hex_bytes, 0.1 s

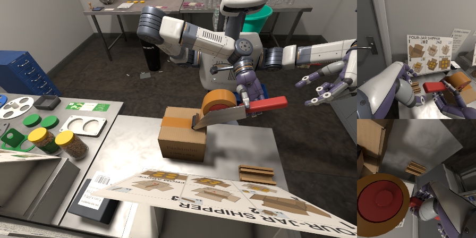R 203 380 348, -16 -9 -98, 41 90 -15, 17, tips 15 30 124, 21 61 124, 4 63 125, -12 64 122, -27 64 109. L 335 307 336, -70 71 10, 15 1 99, 39, tips 15 -9 124, 15 -84 125, 6 -43 74, -10 -40 66, -21 -39 59. Base. Camera 635, -4 76 64, 100 5 0

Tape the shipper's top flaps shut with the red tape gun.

7B78407FF7FB7F37E6FA58008008008008008008008008008008008008008008008017FD85E800800800959800800800800800800800800800800800800800800800800800800
